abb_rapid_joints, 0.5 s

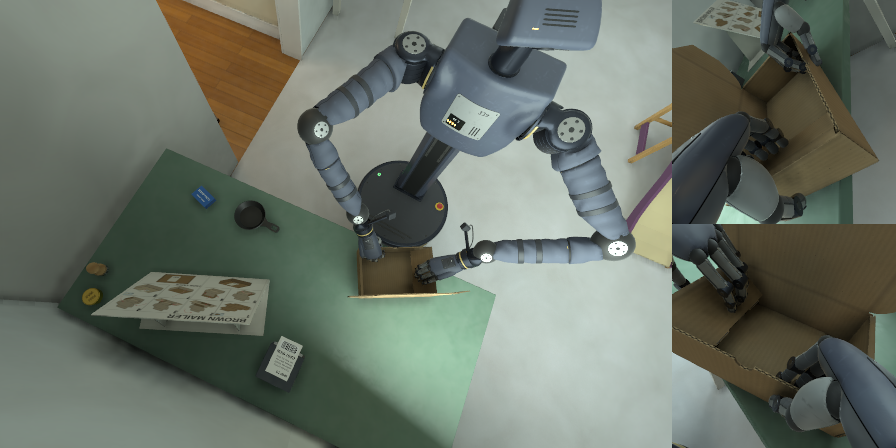R joints 86 24 -135 94 28 -6 98, 471 -18 822, -28 30 -91, 80 59 -5, 0, tips 17 39 124, 22 51 124, 2 50 124, -12 50 120, -26 48 109. L joints 62 59 -105 114 14 -25 44, 456 165 835, 23 -1 -97, -60 79 -15, 58, tips 15 -14 124, 21 -86 125, 4 -87 125, -12 -85 122, -27 -83 109. Torso joints 753. Base. Camera 791 -94 1981, -27 -9 -96, -49 87 5
T_ROB_R: MoveAbsJ [86.3,24.4,-135.0,93.7,28.0,-6.4,98.0], vmax, fine, tool0;
T_ROB_R: g_MoveTo 0.0;
T_ROB_R: Set_thumb [17.2,39.1,123.6];
T_ROB_R: Set_index [22.3,50.9,124.2];
T_ROB_R: Set_middle [1.7,50.2,124.5];
T_ROB_R: Set_ring [-12.4,49.9,120.2];
T_ROB_R: Set_little [-26.5,48.2,109.2];
T_ROB_L: MoveAbsJ [61.9,58.6,-104.8,113.8,14.1,-25.1,44.0], vmax, fine, tool0;
T_ROB_L: g_MoveTo 57.7;
T_ROB_L: Set_thumb [14.9,-14.2,124.3];
T_ROB_L: Set_index [21.3,-86.5,125.4];
T_ROB_L: Set_middle [3.9,-87.4,125.5];
T_ROB_L: Set_ring [-12.4,-85.3,121.7];
T_ROB_L: Set_little [-27.1,-83.3,109.0];
Set_torso [753.3];
Set_base [0.0,0.0,0.0];

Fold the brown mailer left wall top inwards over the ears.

T_ROB_R: MoveAbsJ [85.0,23.9,-135.2,92.4,28.0,-6.1,98.1], vmax, fine, tool0;
T_ROB_R: Set_thumb [20.3,74.0,104.6];
T_ROB_R: Set_index [19.8,33.6,115.1];
T_ROB_R: Set_middle [4.4,40.7,119.6];
T_ROB_R: Set_ring [-12.2,47.8,119.4];
T_ROB_R: Set_little [-27.3,48.0,109.1];
T_ROB_L: MoveAbsJ [69.4,50.7,-111.6,112.8,19.2,-41.6,32.6], vmax, fine, tool0;
T_ROB_L: g_MoveTo 52.0;
T_ROB_L: Set_thumb [15.0,-20.4,124.3];
T_ROB_L: Set_index [21.1,-86.3,125.3];
T_ROB_L: Set_middle [3.7,-87.3,125.7];
T_ROB_L: Set_ring [-12.7,-85.7,121.7];
T_ROB_L: Set_little [-27.1,-73.4,109.1];
Set_torso [752.4];
